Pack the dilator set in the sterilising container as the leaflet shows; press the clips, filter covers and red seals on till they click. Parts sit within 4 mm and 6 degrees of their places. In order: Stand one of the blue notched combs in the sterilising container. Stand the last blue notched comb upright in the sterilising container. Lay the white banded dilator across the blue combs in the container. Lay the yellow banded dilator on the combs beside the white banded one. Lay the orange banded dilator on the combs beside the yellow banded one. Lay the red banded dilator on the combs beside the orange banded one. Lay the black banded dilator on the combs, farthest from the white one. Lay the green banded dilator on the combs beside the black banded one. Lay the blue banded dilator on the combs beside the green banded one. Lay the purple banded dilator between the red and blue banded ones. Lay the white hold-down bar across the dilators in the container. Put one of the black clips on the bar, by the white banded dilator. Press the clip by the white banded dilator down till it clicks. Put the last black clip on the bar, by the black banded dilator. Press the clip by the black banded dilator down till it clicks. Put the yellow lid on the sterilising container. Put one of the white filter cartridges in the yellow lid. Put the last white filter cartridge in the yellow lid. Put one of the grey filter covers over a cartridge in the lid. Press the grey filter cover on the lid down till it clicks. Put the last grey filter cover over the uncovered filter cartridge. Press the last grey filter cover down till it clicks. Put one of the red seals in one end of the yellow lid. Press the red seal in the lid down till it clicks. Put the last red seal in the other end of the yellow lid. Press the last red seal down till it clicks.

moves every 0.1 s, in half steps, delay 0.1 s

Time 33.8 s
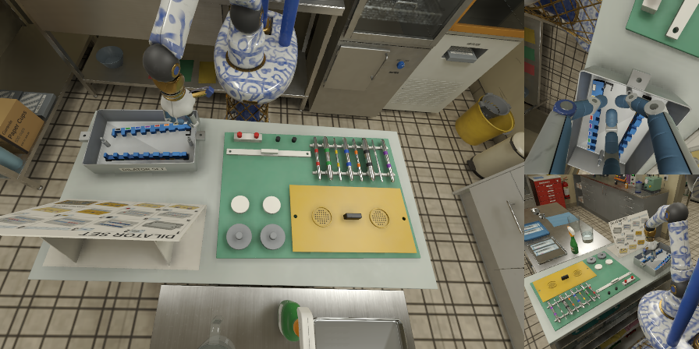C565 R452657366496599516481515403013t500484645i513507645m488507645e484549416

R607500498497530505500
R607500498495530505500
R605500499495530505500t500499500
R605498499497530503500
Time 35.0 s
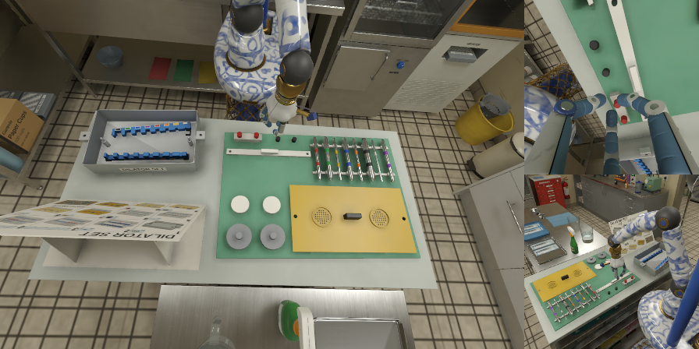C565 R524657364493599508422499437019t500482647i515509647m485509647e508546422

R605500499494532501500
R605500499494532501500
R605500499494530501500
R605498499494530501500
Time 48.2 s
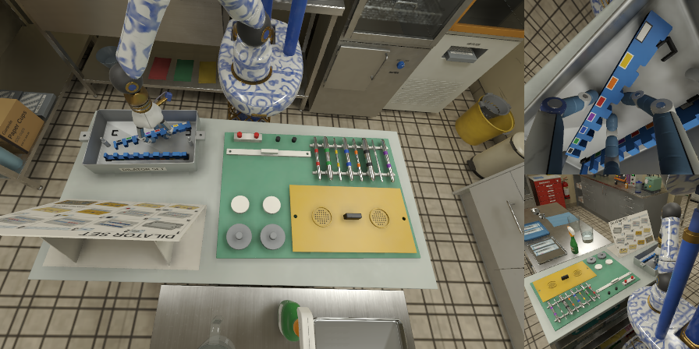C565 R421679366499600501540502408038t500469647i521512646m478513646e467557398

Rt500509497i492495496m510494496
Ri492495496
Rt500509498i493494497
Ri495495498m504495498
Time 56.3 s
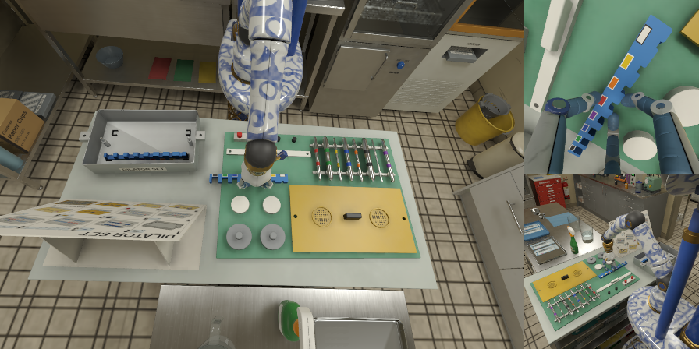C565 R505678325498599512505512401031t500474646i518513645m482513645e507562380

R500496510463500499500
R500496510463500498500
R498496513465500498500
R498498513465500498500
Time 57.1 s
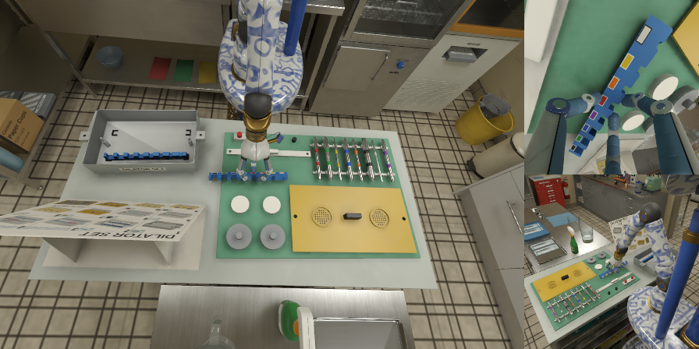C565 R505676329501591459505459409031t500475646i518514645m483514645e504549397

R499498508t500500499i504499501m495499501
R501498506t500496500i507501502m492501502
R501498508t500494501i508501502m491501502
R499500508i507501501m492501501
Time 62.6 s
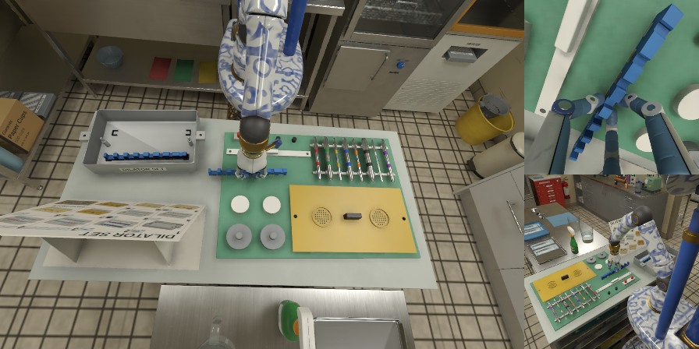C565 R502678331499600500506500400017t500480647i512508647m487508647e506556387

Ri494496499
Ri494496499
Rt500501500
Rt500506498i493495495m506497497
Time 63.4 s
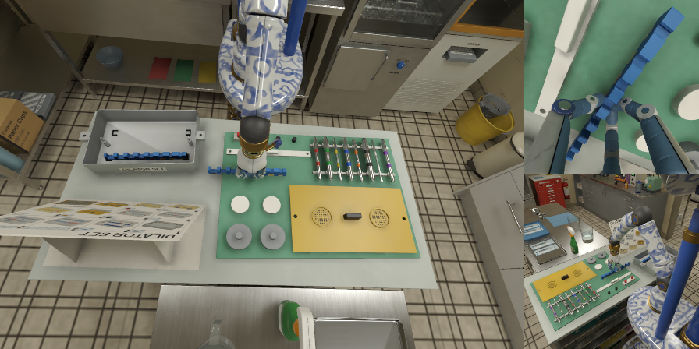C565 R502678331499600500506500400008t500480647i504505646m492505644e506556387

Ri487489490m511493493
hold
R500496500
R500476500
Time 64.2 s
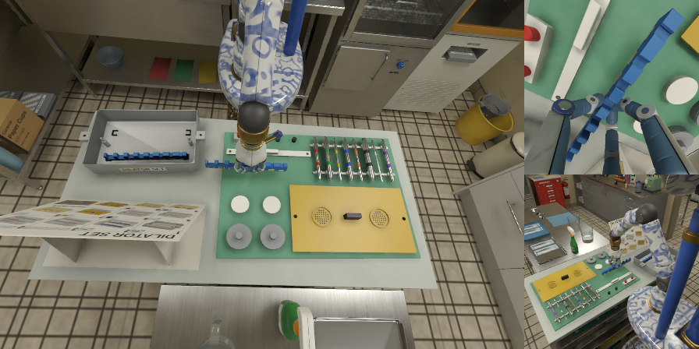C565 R501666332499600499506499400008t500480647i504505646m492505644e505552393

R419454535504498499500
R407478537504498501500
R400494540504498501500
R398498543
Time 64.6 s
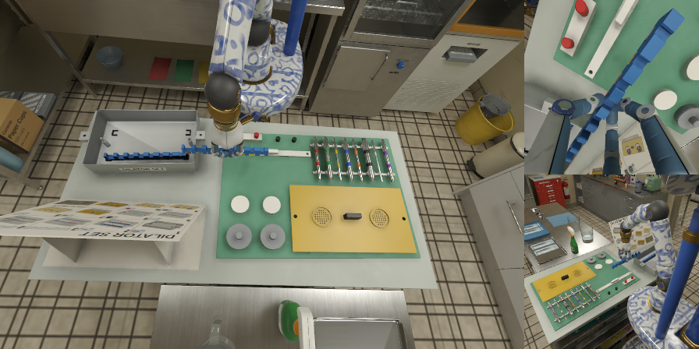C565 R482657340499600501508501400008t500480647i504505646m492505644e499547403

R402500542504498501500
R402500542504498501500i488488491
R402500540504498501500
R400500540
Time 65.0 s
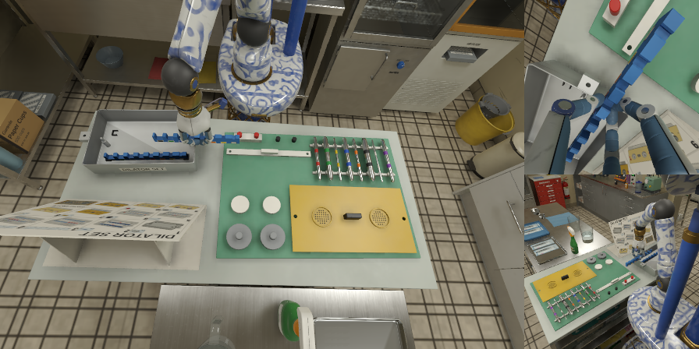C565 R460657349499600504509504400008t500480647i504505646m492505644e493546405

R400500542502498502500
R400498542502498502500
R400500542504498501500
R402510540504498501500
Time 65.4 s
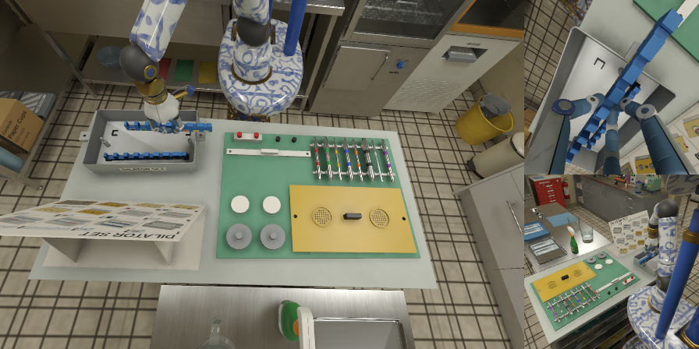C565 R437657359499600506510506401008t500480647i504505646m492505644e485548404

R407524537
R426548530502498502500
R451568521
R475564511
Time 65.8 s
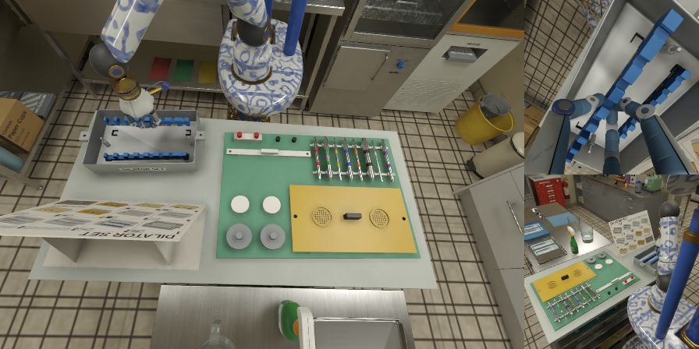C565 R419665367499600509512509401008t500480647i504505646m492505644e474553400

R492548503
R500526500
hold
R502500500
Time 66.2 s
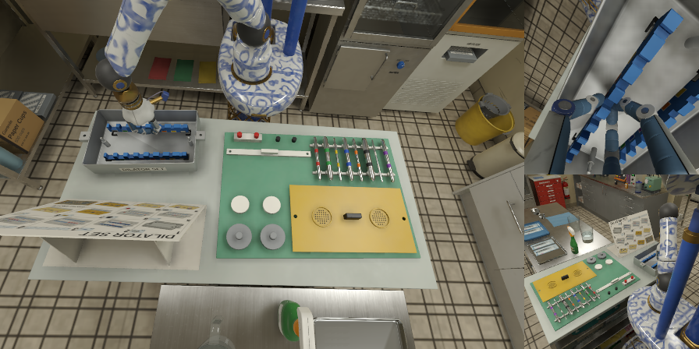C565 R417674368499600509512509401008t500480647i504505646m492505644e469558396

hold
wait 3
R500500500
R500506500500500498500
R500510500499500496500
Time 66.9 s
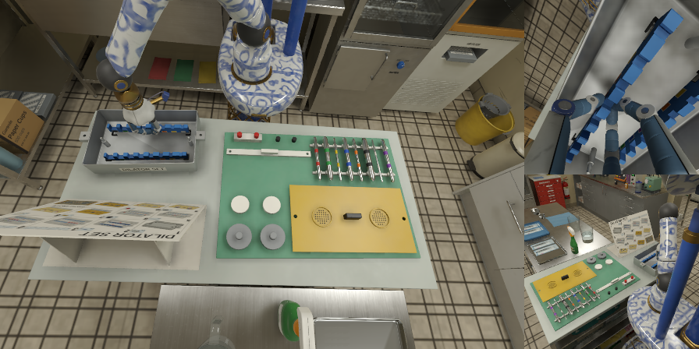C565 R417675368499600509512509401008t500480647i504505646m492505644e469558396

R500510500
R500510500500500498500
R500508500i489488491
R498508500
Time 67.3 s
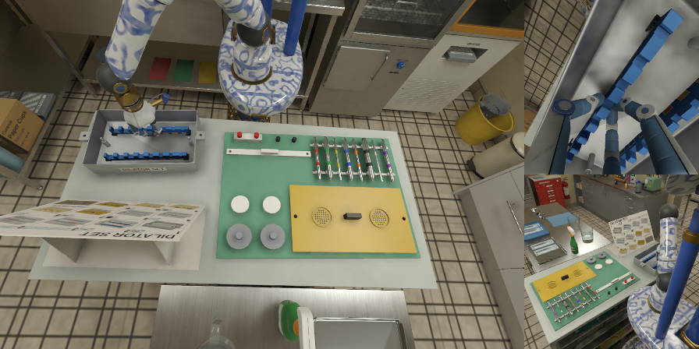C565 R417677368501600508512508401008t500480647i504505646m492505644e467559395

R500508502
R500508500
R500498500
hold
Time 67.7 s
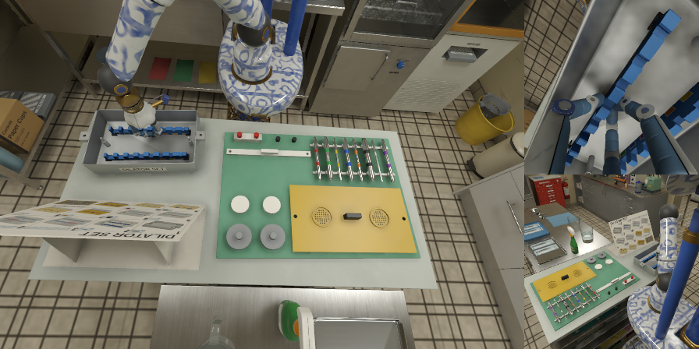C565 R417678368501600508512508401007t500480646i504505646m493505644e466560394

hold
hold
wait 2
R500498500500500498500
R500496502499502496500
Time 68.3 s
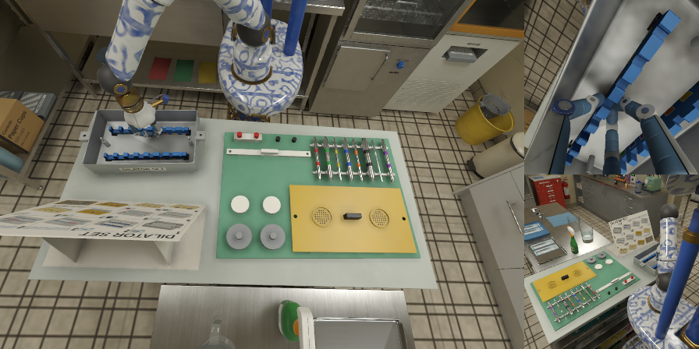C565 R417678368501600508512508401007t500480646i504505646m493505644e466560395

R500498502501502494500
R500504500
R498508498
R500508500
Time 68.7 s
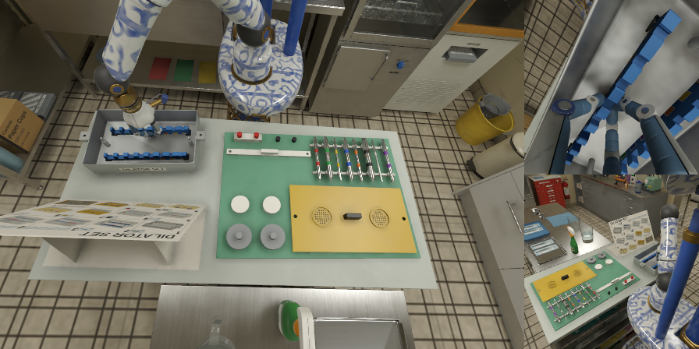C565 R417678368504600509512508401007t500480646i504505646m493505644e465560395

R500506500
R500498500
Ri490487491
hold
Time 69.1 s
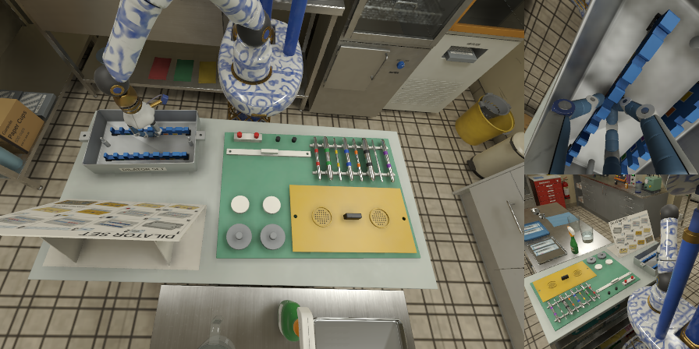C565 R417679368504600509512508401007t500480646i504505646m493505644e465561394

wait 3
R500500500t500511495i492491494m508495495
Rt500504498i497497498m503498498
Rt500499500i501500500m499500500
Rt500499500i501500500m499501500
Rt500499500i502501500m498501500
Rt500498500i502501500m498501500
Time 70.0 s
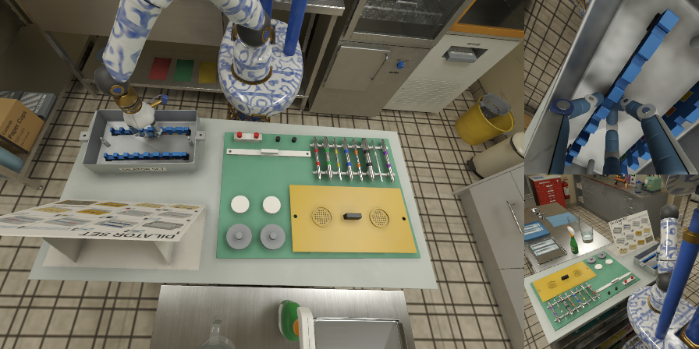C565 R417679368504600508512508401012t500478647i506506646m491506644e465561394

Rt500495500i507503500m494503501
Rt500490500i518508500m489506502
Rt500494500i516507500m489506502
Rt500495500m491504502
Rt500497500m495502501
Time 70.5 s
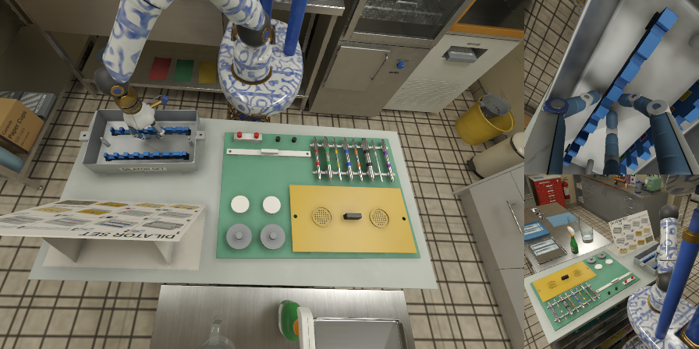C565 R417679367504600509512508401032t500471647i519512646m482511646e465561394

hold
Rm498501500
Rt500502499i499499499m501500499
Rt500508498i493495498m508496497
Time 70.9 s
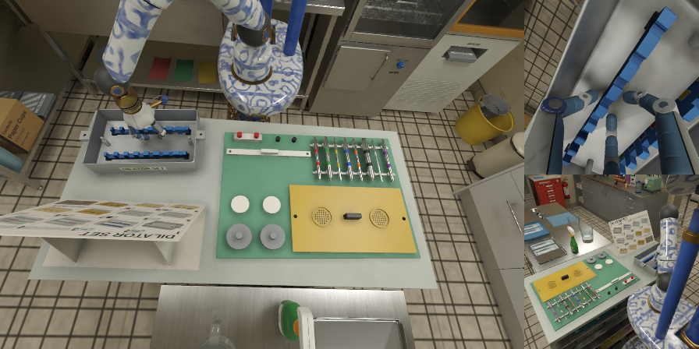C565 R417679368504600509512508401040t500469647i524514646m477513646e465561394

Rt500512496i487492495m514492494
Rt500512496i486492494m514492494
R500496500t500496502i506504503m492504503
R502478500t500493503
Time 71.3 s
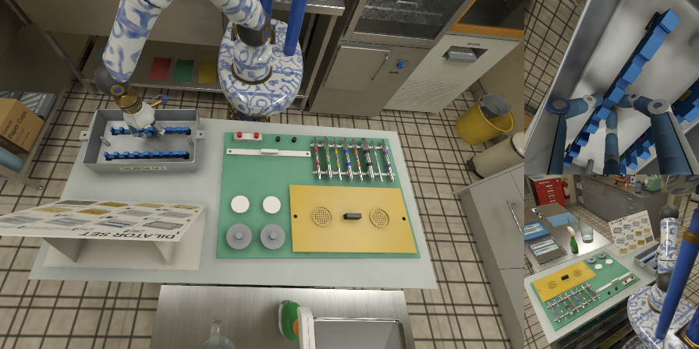C565 R417679368504600509512508401016t500479644i513507642m489506641e465561394

R504456499t500492503i512506505m487507505
R516434499t500497501i505502501m495503501
R532424496500502500500t500503500i497498500m502499500
R560434493500508502500t500506500i495497500m504498500
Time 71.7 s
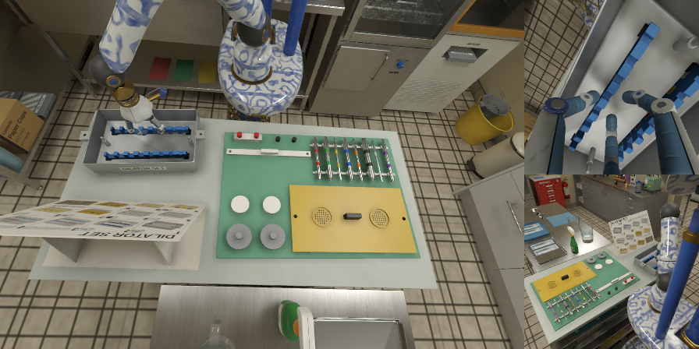C565 R418670368504600508512508401039t500471647i523513647m477513647e469556398

R584456491500514502500t500506500m504498500
R600474490500520502500t500506500i495497500m504498500
R604486489500524502500t500506500m504498500
R606494489500528502500t500502499i498499499m501499499
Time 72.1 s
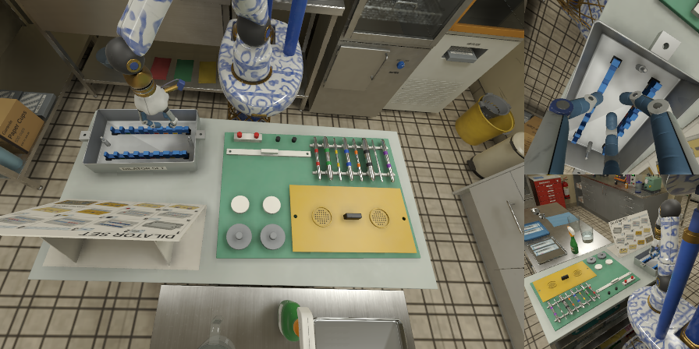C565 R435659366502600507501507400027t500478647i518510647m481511646e482548406

R604498489500528502500t500505498i493496497m506496498
R604500489500528502500t500501500i499500500m502499500
R604500489500528502500
R603500487498526502500
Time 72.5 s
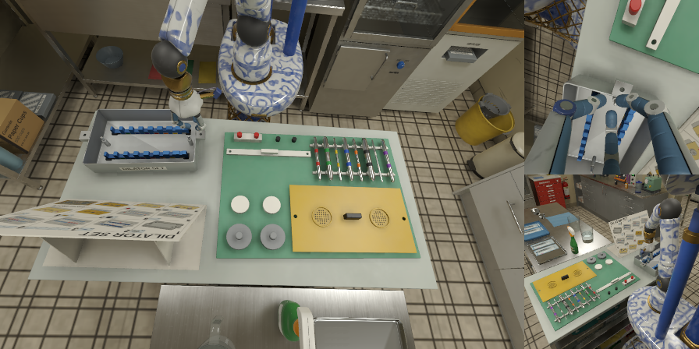C565 R459658363501600506480506402017t500483646i513508645m485508645e492544412

R605500487498526502500
R604500489498528502500
R604500489498528502500
R604500489500528502500
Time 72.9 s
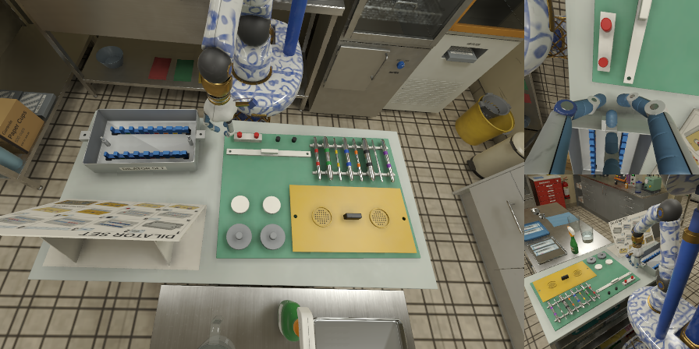C565 R482658361499600505460504408019t500482647i515509647m485509646e499542417

R604500489498528502500
R606500489498528502500
R604498489498528500500
R603500487498528500500
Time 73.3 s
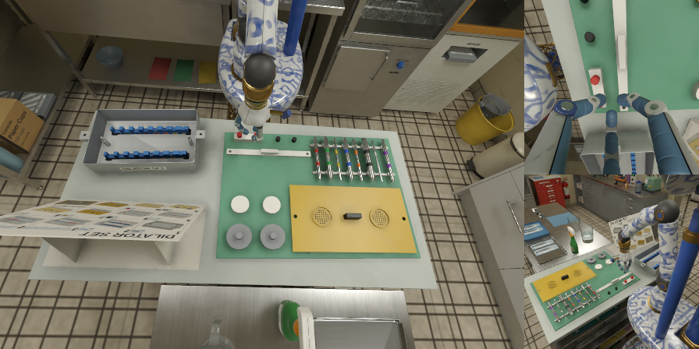C565 R505658358497600504441501419019t500482647i515509647m485509646e504542417

R603500487498528502500
R603500487496528503500
R604500489496528501500
R604500489498528500500
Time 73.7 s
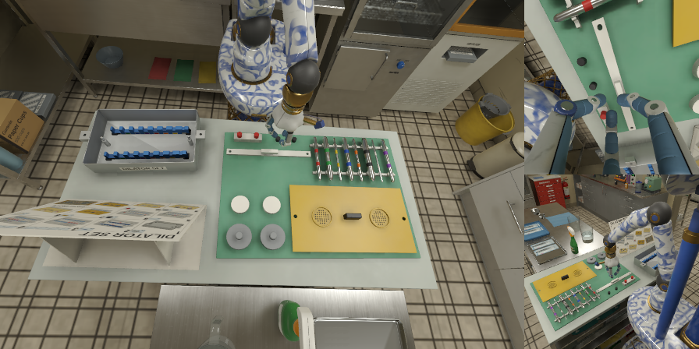C565 R529658355495600503425498433019t500482647i515509647m485509646e511544413

R603500487498526500500
R603500487496526501500
R602500490496528501500
R602500490496528503500
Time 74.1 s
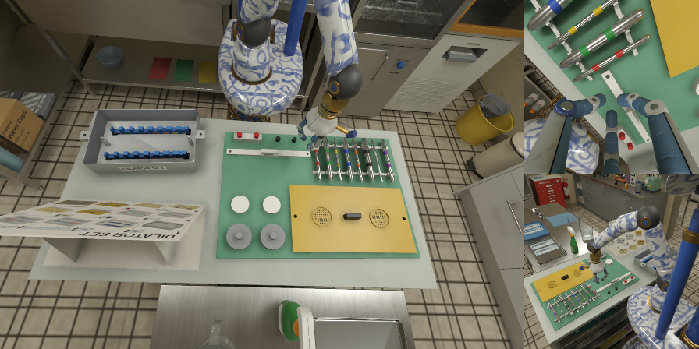C565 R552658353494600502413496450019t500482647i515509647m485509646e521547407

R603500487496528503500
R603500488496526501500
R603500487496526501500
R602502490496528501500
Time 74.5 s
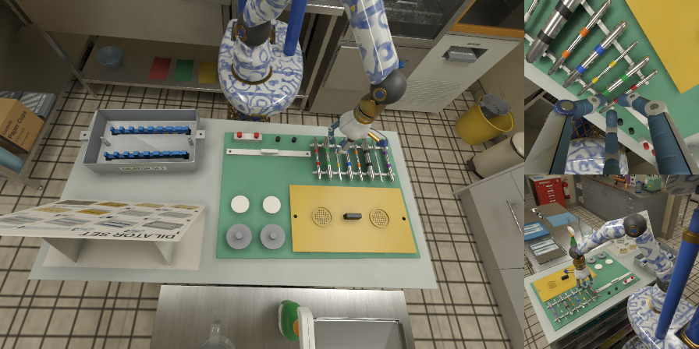C565 R576658350492600501405492470019t500482647i515509647m485509646e534554402

R604502489494528501500
R603506487496524501500
R601512488496518501500
R592524490496512499500
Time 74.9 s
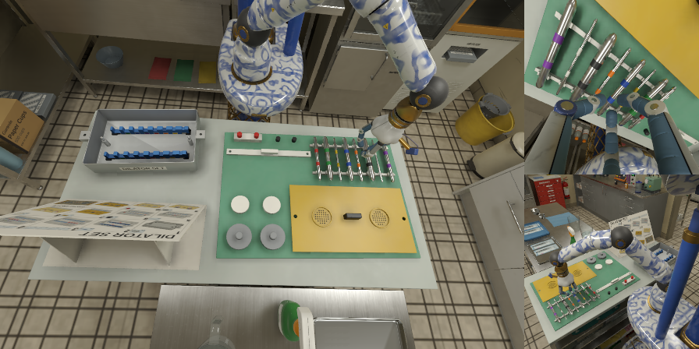C565 R599659348490599500401490490019t500482647i515509647m485509646e549566398

R577534490498508498500
R547540492500504498500
R519538494
R504522499
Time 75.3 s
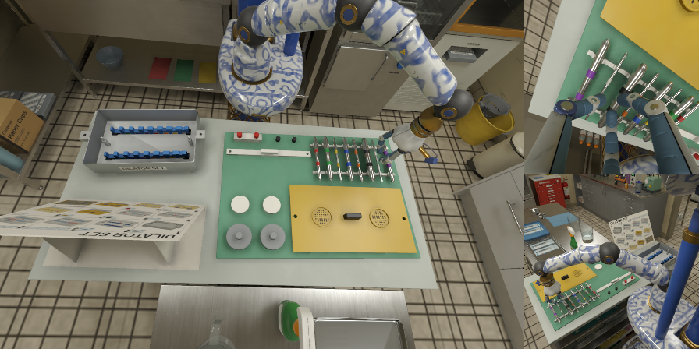C565 R616666346490599499401489498019t500482647i515509647m485509646e560581395

R500506500
hold
hold
hold
hold
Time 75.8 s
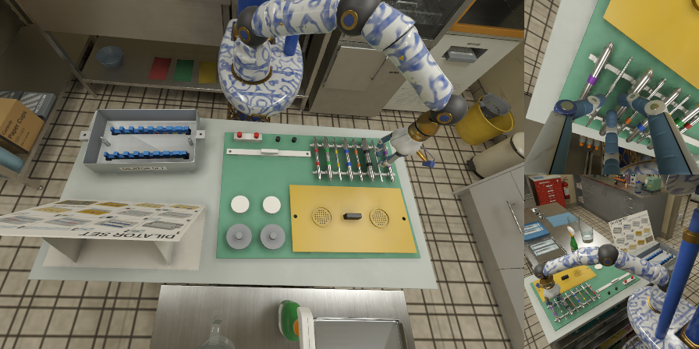C565 R616669346490600499400490497019t500482647i515509647m485509646e561582394

hold
R498518498
R498538498
R498542498
R500534500
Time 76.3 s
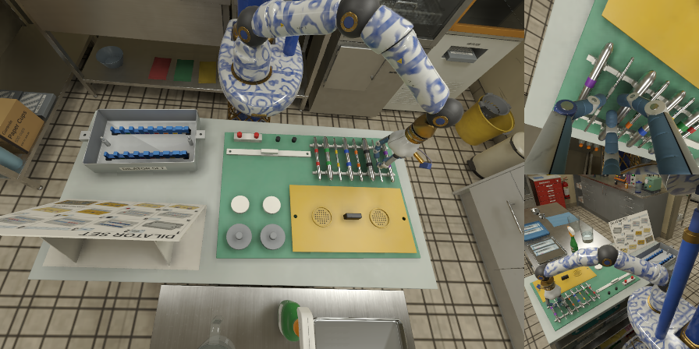C565 R616673345490600499401490497019t500482647i515509647m485509646e562584394

R500518500
hold
hold
Rt500503500i498498500m502499500
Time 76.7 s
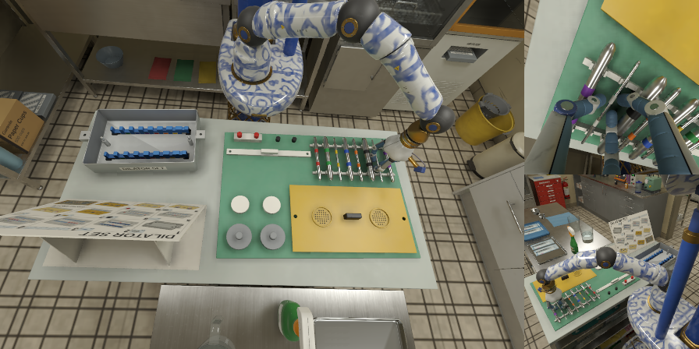C565 R616678345490600499401490497019t500482647i515509647m485509646e563586393

Rt500505500i496497500m504498500
Rt500505500i496497500
Rt500505500i495497500m504498500
Ri495497500m504498500
